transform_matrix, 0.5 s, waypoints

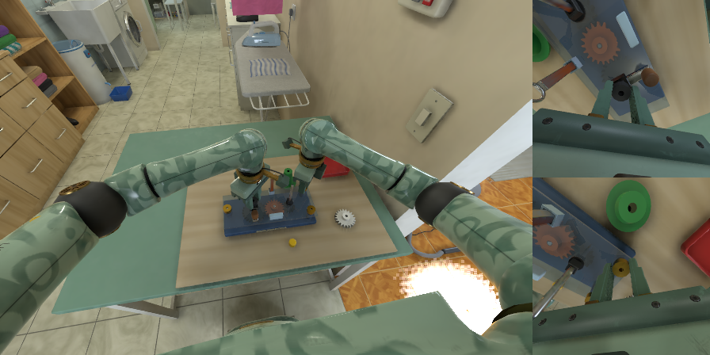R 484 -203 84, 1 0 -100, 76 -65 0, 25. L 446 -32 102, -1 0 -100, -71 70 1, 27. Base. Head -10 51. Camera 130 -14 600, 62 -11 -78, -18 -98 0
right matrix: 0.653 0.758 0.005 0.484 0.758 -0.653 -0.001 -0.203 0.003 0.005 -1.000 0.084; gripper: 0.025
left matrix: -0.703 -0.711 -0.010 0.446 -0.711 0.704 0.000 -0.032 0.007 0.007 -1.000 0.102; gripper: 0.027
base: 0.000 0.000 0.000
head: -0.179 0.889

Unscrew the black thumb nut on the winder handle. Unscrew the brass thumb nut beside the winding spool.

right matrix: -0.351 0.936 0.013 0.484 0.936 0.351 -0.001 -0.201 -0.005 0.012 -1.000 0.085; gripper: 0.000
left matrix: 0.286 -0.958 -0.011 0.447 -0.958 -0.286 0.009 -0.032 -0.012 0.008 -1.000 0.103; gripper: 0.000
head: -0.180 0.889
